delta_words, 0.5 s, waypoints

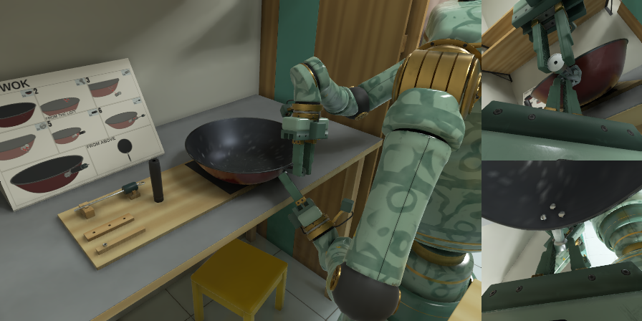R 145 436 712, -4 94 -34, 77 25 59, 22. L 109 468 724, -54 -56 63, 26 61 75, 7. Base. Camera 537, 0 50 87, 100 -1 0

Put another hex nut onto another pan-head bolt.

R right 0 close 22 L left 2 near 1 close 7 B500500500
